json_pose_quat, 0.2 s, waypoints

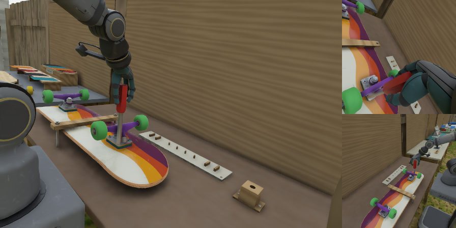R 367 99 235, -1 0 -100, 91 41 -1, 39, tips 12 13 105, 18 65 106, 4 65 106. Base. Camera 33 -398 377, 72 64 -28, 68 -72 14
{"arm": {"position": [0.367, 0.099, 0.235], "rotation": [0.005, -0.541, -0.841, 0.001], "gripper": 0.039, "thumb": [0.012, 0.013, 0.105], "index": [0.018, 0.065, 0.106], "middle": [0.004, 0.065, 0.106]}, "base": [0.000, 0.000, 0.000]}

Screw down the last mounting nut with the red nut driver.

{"arm": {"position": [0.368, 0.098, 0.238], "rotation": [0.004, -0.263, -0.965, 0.003], "index": [0.018, 0.064, 0.105]}}
